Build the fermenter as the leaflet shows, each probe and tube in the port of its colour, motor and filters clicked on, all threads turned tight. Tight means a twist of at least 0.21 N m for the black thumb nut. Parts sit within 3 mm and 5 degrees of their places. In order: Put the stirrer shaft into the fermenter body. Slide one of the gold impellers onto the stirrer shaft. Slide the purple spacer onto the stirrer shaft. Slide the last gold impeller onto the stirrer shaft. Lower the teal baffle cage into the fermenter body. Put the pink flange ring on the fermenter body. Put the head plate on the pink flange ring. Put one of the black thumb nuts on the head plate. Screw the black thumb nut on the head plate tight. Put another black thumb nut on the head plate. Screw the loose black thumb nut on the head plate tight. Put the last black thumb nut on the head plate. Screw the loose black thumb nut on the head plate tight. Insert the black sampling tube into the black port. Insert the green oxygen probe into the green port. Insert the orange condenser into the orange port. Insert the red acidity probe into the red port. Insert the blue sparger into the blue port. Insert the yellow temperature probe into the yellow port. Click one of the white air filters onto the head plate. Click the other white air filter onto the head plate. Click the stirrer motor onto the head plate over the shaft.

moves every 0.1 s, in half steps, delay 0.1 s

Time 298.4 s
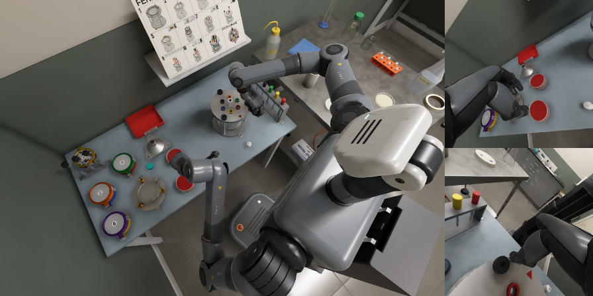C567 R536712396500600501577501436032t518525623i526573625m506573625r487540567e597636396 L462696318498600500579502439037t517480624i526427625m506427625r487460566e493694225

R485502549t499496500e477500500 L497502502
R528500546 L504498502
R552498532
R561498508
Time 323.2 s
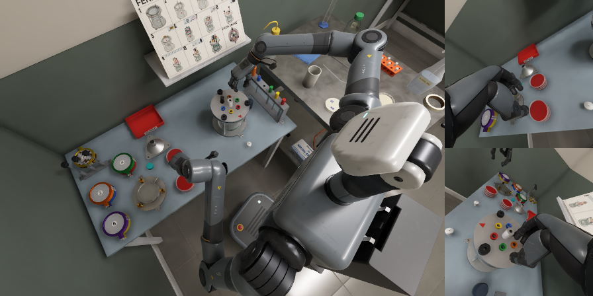C567 R524696419498600499407498462032t517523624i526571625m506571624r487540567e617620392 L462697318498600500579502439037t517480624i526427625m506427625r487460566e493694225

R590512537499520498500
R589518540501520497500
R587526541501522497500
R585532540499522498500
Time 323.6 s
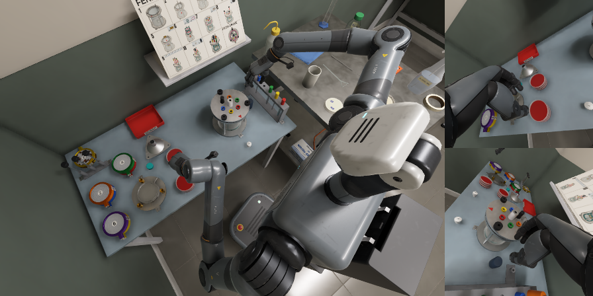C567 R544699427499600500403499478032t517523624i526571625m506571624r487540567e628614386 L462697318498600500579502439037t517480624i526427625m506427625r487460566e493694225

R581540538499522498500
R573546533500522500500
R554546521500518500500
R537538511501514497500
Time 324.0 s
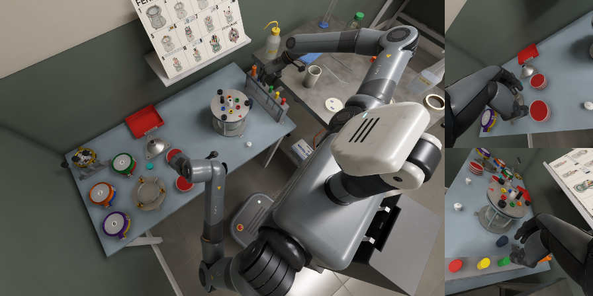C567 R560707434499600500400499493032t517523624i526571625m506571624r487540567e632612383 L462697318498600500579502439037t517480624i526427625m506427625r487460566e493694225

R518522503
R504508500500502500500
hold
hold
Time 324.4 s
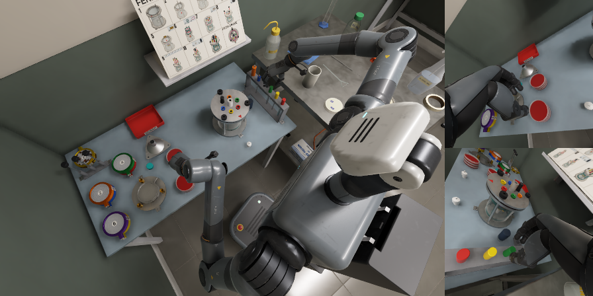C567 R565713436500600500400500499032t517523624i526571625m506571624r487540567e632613383 L462697318498600500579502439037t517480624i526427625m506427625r487460566e493694225

hold
hold
R503514501
R503528501
R503534501
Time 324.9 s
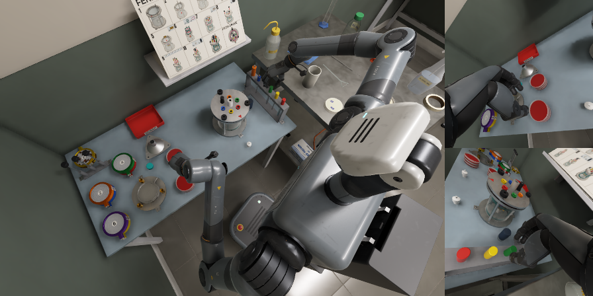C567 R565715436500600500400500499032t517523624i526571625m506571624r487540567e632613383 L462697318498600500579502439037t517480624i526427625m506427625r487460566e493694225

R502530503
R500520500
hold
hold
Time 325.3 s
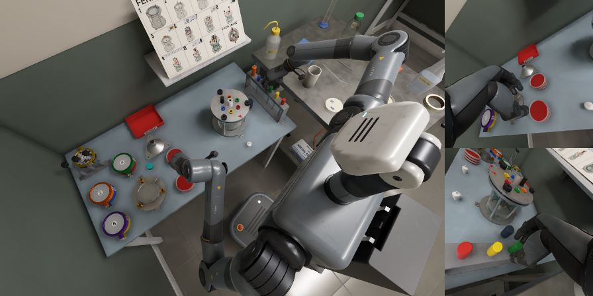C567 R565720436500600500400500499032t517523624i526571625m506571624r487540567e631617385 L462697318498600500579502439037t517480624i526427625m506427625r487460566e493694225

Rt500504500i500496500m500498500
Rt500506500i499494500m500495500
Ri499494500
Rt500505500i499493499m500495500
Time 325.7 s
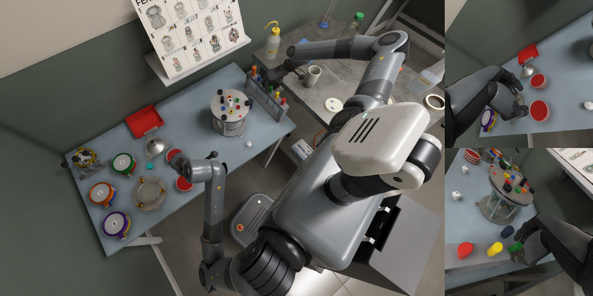C567 R565720436500600500400500499024t517526624i525567625m506568624r487540567e631617384 L462697318498600500579502439037t517480624i526427625m506427625r487460566e493694225

R500500500t500504500i499493499m500495500
Rt500504500i499494500m500495500
Rt500504500i500496500m500495500
Rt500499500i500501500m500495500
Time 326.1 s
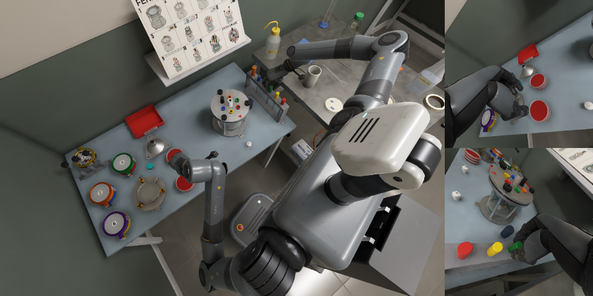C567 R565720436500600500400500499015t517530624i525560625m506562624r487540567e631617385 L462697318498600500579502439037t517480624i526427625m506427625r487460566e493694225

Rm500495500
Rm500495500
Rt500503500i500498500m500500499
Rt501509498i500496499m500499499r500500499
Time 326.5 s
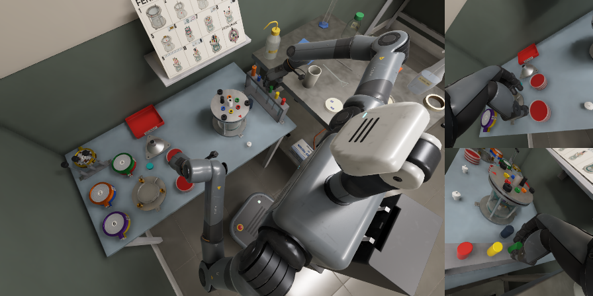C567 R565720436500600500400500499014t517528624i525561625m506557625r487540567e631617385 L462697318498600500579502439037t517480624i526427625m506427625r487460566e493694225

Rt501511498i500495499r500500497
Rm500497499
Rt501510497i500495498m500496498r500500497
Rt501511497i499494498m500495498r500500497
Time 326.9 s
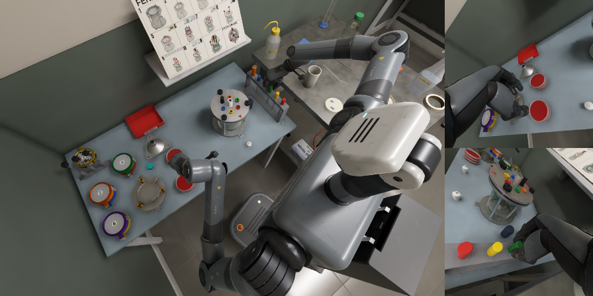C567 R565720436500600500400500499011t517532624i525560625m506559624r487540564e631617385 L462697318498600500579502439037t517480624i526427625m506427625r487460566e493694225

Rr500500497
Rr500500497
Rr500500497
R500494500
R500474500i499493498m500495498r500501497
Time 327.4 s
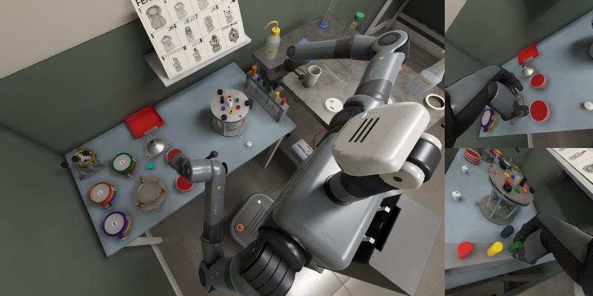C567 R565720436500600500400500499011t516532624i525560625m506558624r487540560e631617385 L462697318498600500579502439037t517480624i526427625m506427625r487460566e493694225

R500448500t501512497
R502432499
R501426497t502514496m500494497r500501499
R499424498t502515495i499492497m500493497
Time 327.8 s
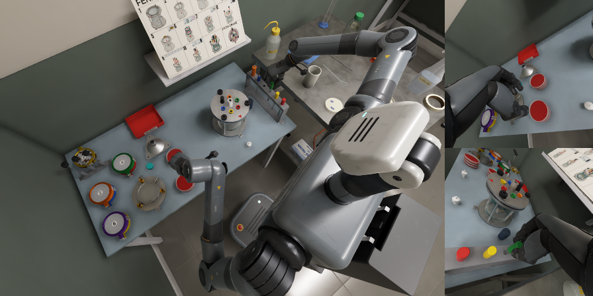C567 R565711436500600500400500499011t516532624i525560625m506558624r487541557e633611382 L462697318498600500579502439037t517480624i526427625m506427625r487460566e493694225

R500426500r500501499
R500426500
R496422498500502500500
R480418486500514500500e517470469
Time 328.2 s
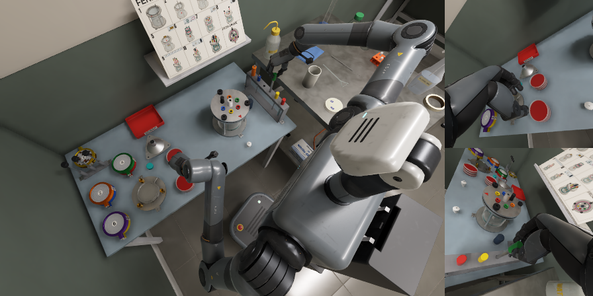C567 R565694436500600500400500499010t516532623i525560625m506558624r486542556e636604377 L462697318498600500579502439037t517480624i526427625m506427625r487460566e493694225

R459420473500526500500e519472465
R438428462500532500500
R423440457500534500500
R414456453498534501500
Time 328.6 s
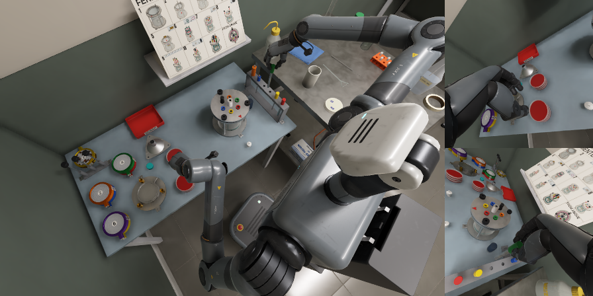C567 R557677431500600501401500516010t516532623i525560624m506558624r486543556e639597371 L462697318498600500579502439037t517480624i526427625m506427625r487460566e493694225

R408466455498534501500
R406476456498534501500
R406486456498534501500
R405502459501536502500
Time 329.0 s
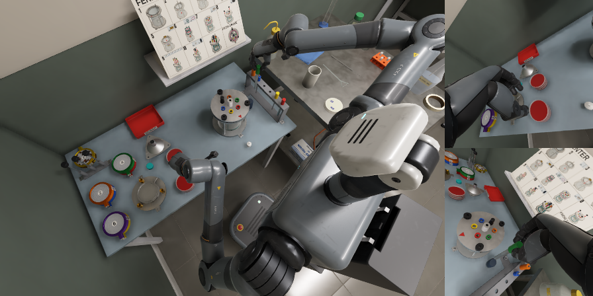C567 R537669421501600500408501540010t516532623i525560624m506558624r486543556e637597373 L462697318498600500579502439037t517480624i526427625m506427625r487460566e493694225

R413516468502536503500
R439530480500528504500
R469538491501518502500
R491528496500510500500
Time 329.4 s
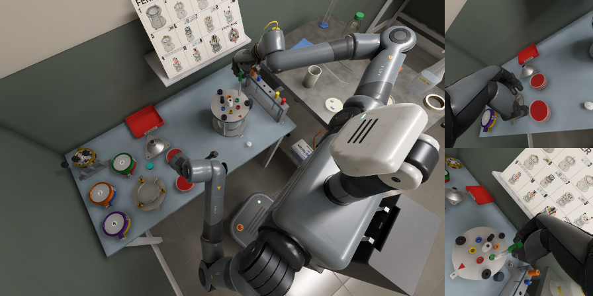C567 R521671414500600500419500559010t516532623i525560624m506558624r486543556e629615385 L462697318498600500579502439037t517480624i526427625m506427625r487460566e493694225

R499510498
R502500499501500502500
hold
hold
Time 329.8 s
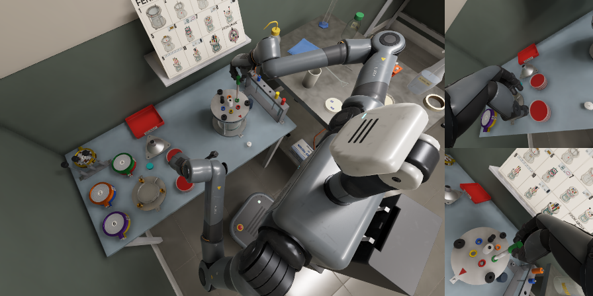C567 R518676413500600500423500564010t516532623i525560624m506558624r486543556e627619387 L462697318498600500579502439037t517480624i526427625m506427625r487460566e493694225

hold
hold
hold
R501508497503500501500
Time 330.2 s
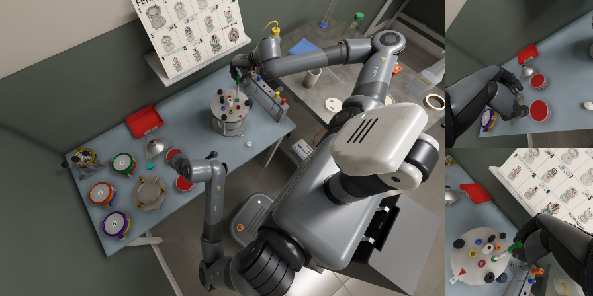C567 R518676413500600500423500564010t516532623i525560624m506558624r486543556e628618387 L462697318498600500579502439037t517480624i526427625m506427625r487460566e493694225

R502516496505500501500
R502522496
R502520499
R500512500
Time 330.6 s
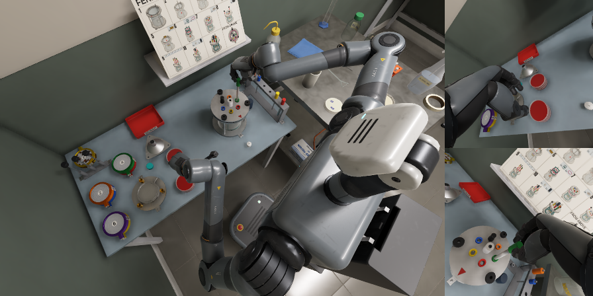C567 R519680413499600502423498564010t516532623i525560624m506558624r486543556e628619386 L462697318498600500579502439037t517480624i526427625m506427625r487460566e493694225

hold
hold
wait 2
R500526500
R500554500
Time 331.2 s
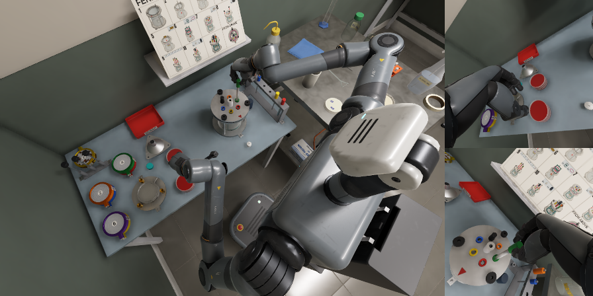C567 R519681413499600502423498564010t516532623i525560624m506558624r486543556e628620387 L462697318498600500579502439037t517480624i526427625m506427625r487460566e493694225

R500574500
R501582502t503514495
R500574500e491540505
R500556500
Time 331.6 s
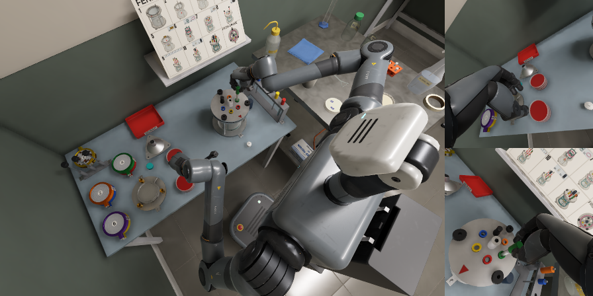C567 R519696413499600502423498564010t516532623i525560624m506558624r486543556e627629388 L462697318498600500579502439037t517480624i526427625m506427625r487460566e493694225

R499544498
R500534500
R502520499
hold
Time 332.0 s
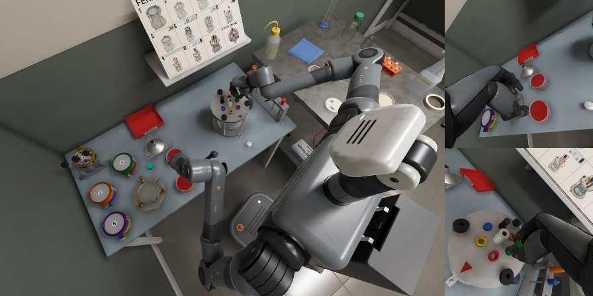C567 R519707413499600502423498564010t517532623i525560624m506558624r486543556e625635388 L462697318498600500579502439037t517480624i526427625m506427625r487460566e493695225

hold
Rt502511497i499494498m500495498
R499500498t500504499i500498499m500498499
Rt500499500i500501500m500501500
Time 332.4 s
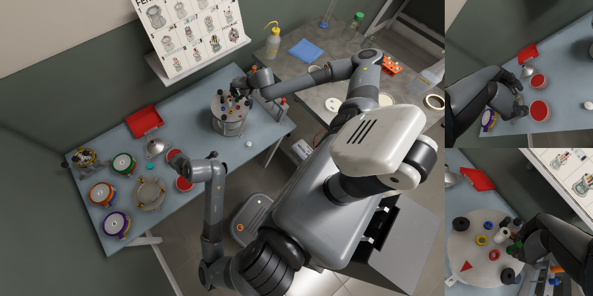C567 R519707413499600503423498564010t517532623i525560624m506558624r486543556e625636388 L462697318498600500579502439037t517480624i526427625m506427625r487460566e493695225

Rt500499500i500501500
Rt500498500i500502500m500502500
Rt500498500i500502500m500503500
Rt500497500i500503500m500504500
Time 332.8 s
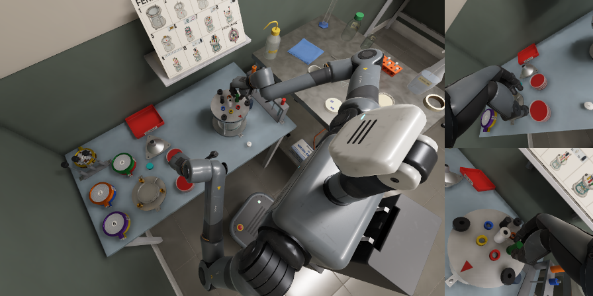C567 R519707413499600503423498564014t517530623i525562625m506559624r486543556e625636388 L462697318498600500579502439037t517480624i526427625m506427625r487460566e493695225

Rt500498500
Rt500500499m500501500
Rt500501500i500501500m500503500r500499505
Ri500501500r500497506
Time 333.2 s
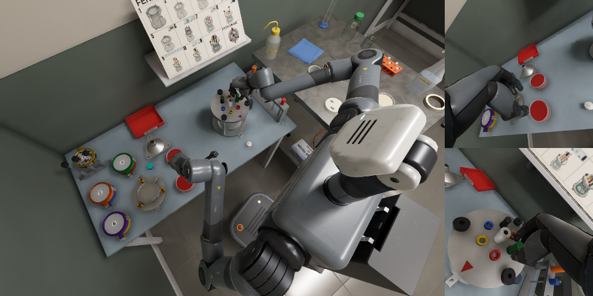C567 R519707413499600502423498564019t517528623i525564625m506563624r486543556e625636388 L462697318498600500579502439037t517480624i526427625m506427625r487460566e493695225

Rt500500501r500498508
hold
Rr500500504
hold
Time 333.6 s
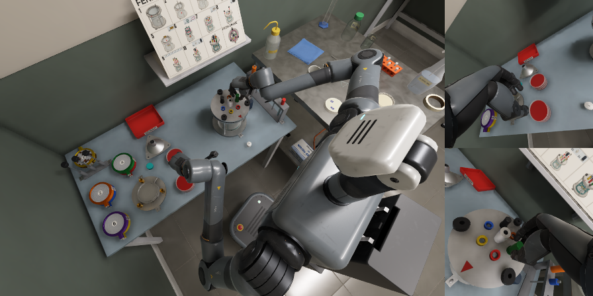C567 R519707413499600502423498564021t517528624i525565625m506565624r487540564e625636388 L462697318498600500579502439037t517480624i526427625m506427625r487460566e493695225

R500496500t500497500i500503500m500503500r500500502
R500476500t500492500i501508500m500508500
R501454502t500491500i501509500m500509500
R499450510500498500500
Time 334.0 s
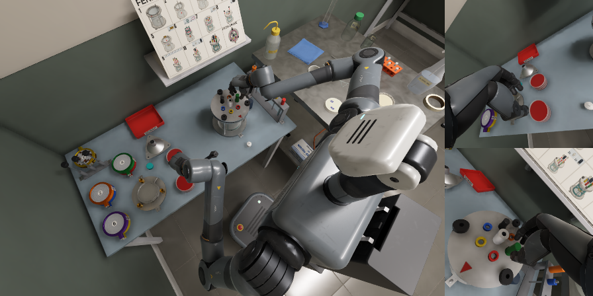C567 R519704413499600502423498564030t517524624i526570625m506570624r487540567e626634388 L462697318498600500579502439037t517480624i526427625m506427625r487460566e493695225

R499458522500494500500
R511458545500488500500
R526458566499482498500
R544478578499478498500
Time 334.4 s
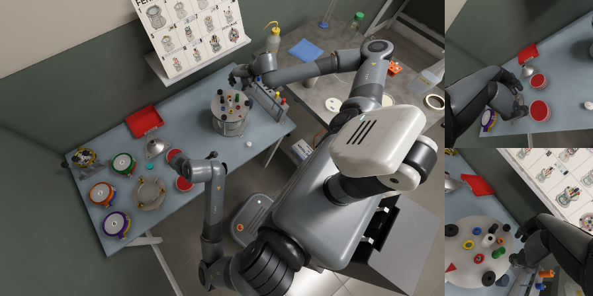C567 R520694420499600502419498559039t517519624i526575625m506575624r487540567e627627388 L462697318498600500579502439037t517480624i526427625m506427625r487460566e493695225

R555506581498476501500
R554534579498476501500
R546554577499478498500
R539562581501478497500
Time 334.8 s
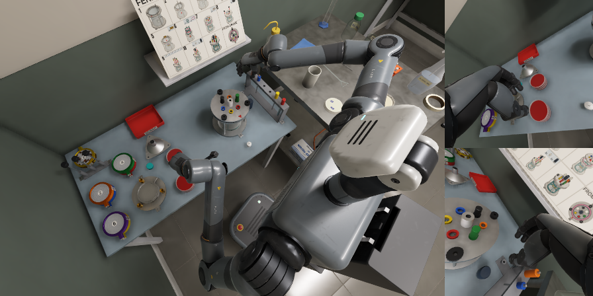C567 R531697438499600501410499544039t517519624i526575625m506575624r487540567e629621386 L462697318498600500579502439037t517480624i526427625m506427625r487460566e493695225

R536558583501478497500
R536540588499480498500
R535520586499482498500
R529504571502488499500e459530513
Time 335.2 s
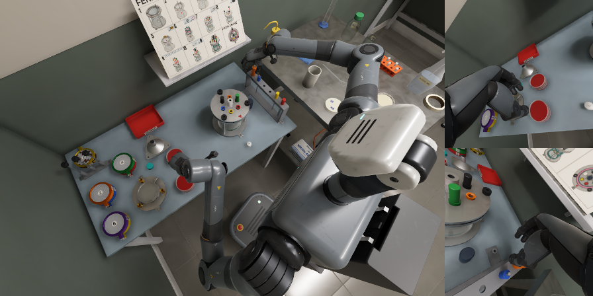C567 R539708457500600499404500529039t517519624i526575625m506575624r487540567e623632390 L462697318498600500579502439037t517480624i526427625m506427625r487460566e493695225

R522496552502494499500
R512494528
R504498507
hold
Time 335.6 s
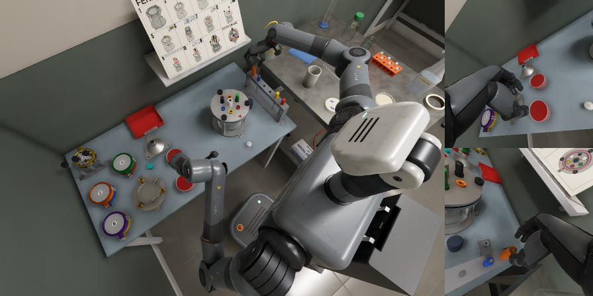C567 R543707466500600500403500525039t517519624i526575625m506575624r487540567e615637392 L462697318498600500579502439037t517480624i526427625m506427625r487460566e493694225

hold
hold
R504516502
R505532504
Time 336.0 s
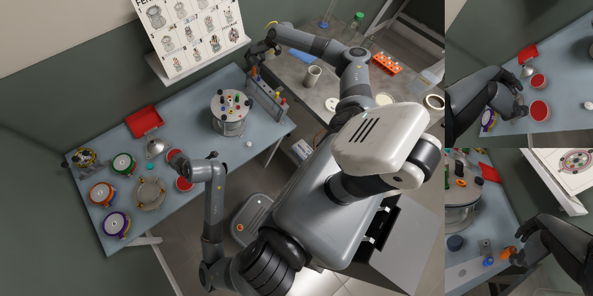C567 R543708466500600500403500525039t517519624i526575625m506575624r487540567e615637392 L462697318498600500579502439037t517480624i526427625m506427625r487460566e493694225

R504538502
R502534503
R501522502
hold
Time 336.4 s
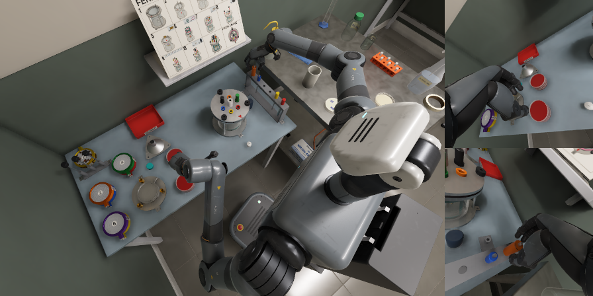C567 R544716467500600500403500525039t517519624i526575625m506575624r487540567e613641392 L462697318498600500579502439037t517480624i526427625m506427625r487460566e493694225

hold
Rt500505500i500497500m500498500
Rt500507500i500495500m500495500
hold
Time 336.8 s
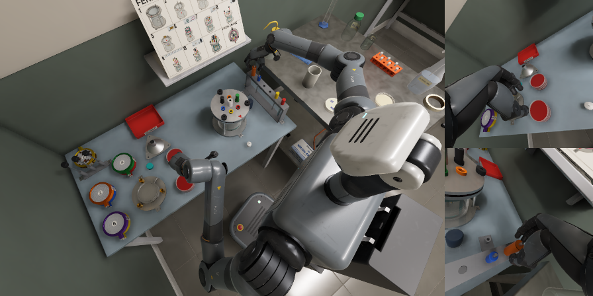C567 R544716467500600500403500525038t517520624i526574625m506575624r487540567e613641392 L462697318498600500579502439037t517480624i526427625m506427625r487460566e493694225

Rt500506500i500495500m500495500
Rt500505500i500495500m500495500
Rt500504500i500495500m500495500
Rt500505500i500495500m500495500
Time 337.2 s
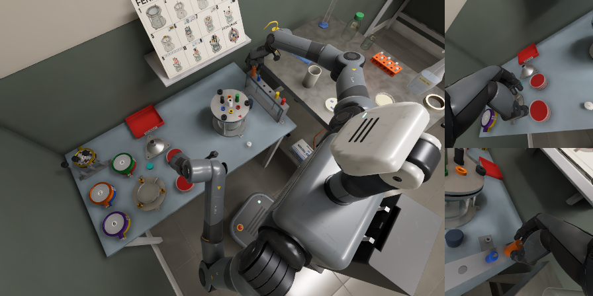C567 R544716467500600500403500525023t517528624i525567625m506568624r487540567e613641392 L462697318498600500579502439037t517480624i526427625m506427625r487460566e493694225

Rt500505500i500495500m500495500
Rt500500499i500499500m500495500
Rm500495500
Rt501506498i500497499m500499499
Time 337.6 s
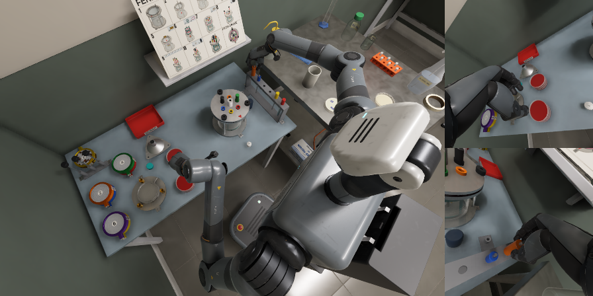C567 R544716467500600500403500525018t516529624i525565625m506562625r487540567e613641392 L462697318498600500579502439037t517480624i526427625m506427625r487460566e493694225

Rt501513498i500494499m500498499r500500498
Rt501514498r500500497
Rt501513497i499493498m500496498
Rr500500497
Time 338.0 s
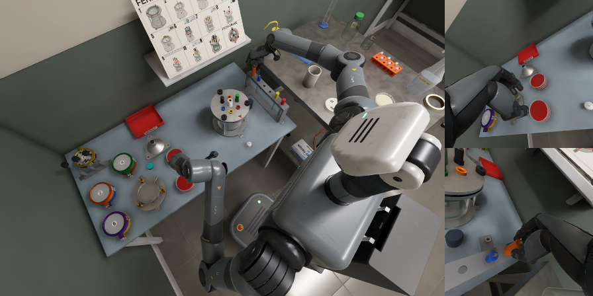C567 R544716467500600500403500525016t516531624i525565625m506563625r487540565e613641392 L462697318498600500579502439037t517480624i526427625m506427625r487460566e493694225

Ri499492498r500500497
hold
R500496500r500500497
R500474500
